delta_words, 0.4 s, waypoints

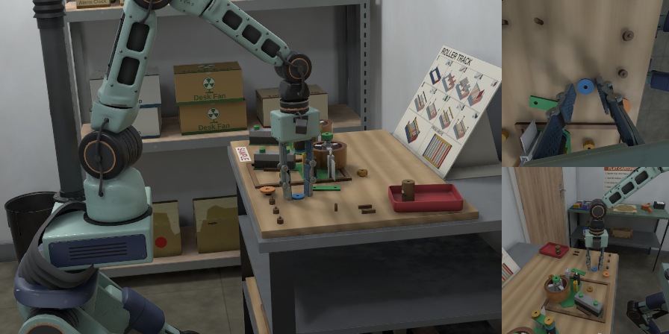R 79 573 1604, 1 100 0, -93 1 -37, 39. Base. Camera 614, -2 31 95, 100 5 0

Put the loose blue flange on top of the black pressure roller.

R down 4 tipaway 0 close 18 B500500500
